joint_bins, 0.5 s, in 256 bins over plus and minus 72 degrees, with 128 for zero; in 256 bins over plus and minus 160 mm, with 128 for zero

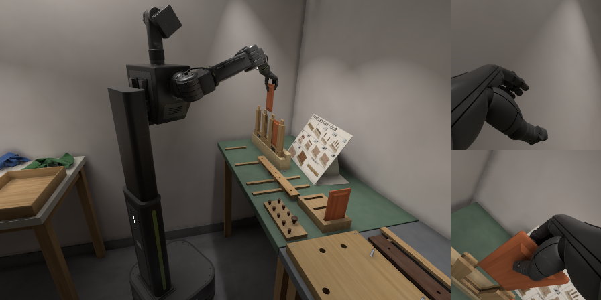R joints 111 15 -115 58 84 -69 69, 703 -137 415, 0 1 -100, 92 -40 0, 8, tips 12 26 104, 17 47 106, 3 47 105, -10 44 102, -24 43 91. L joints -3 32 -15 137 127 45 -64, 499 220 415, 95 -29 -12, -29 -66 -69, 62, tips 13 -2 104, 18 -77 105, 3 -77 106, -11 -78 102, -23 -78 91. Torso joints 924. Base. Camera -491 -989 640, 64 66 -39, 72 -69 0

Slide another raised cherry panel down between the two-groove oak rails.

125 129 127 132 124 132 133 0 128 128 128 128 128 128 128 128 128 128 128 128 128 128 128 128 128 128 128 128 128 128 196 128 128 128 128 128 128 128 128 128 128 128 128 128 128 128 128 128 128 128
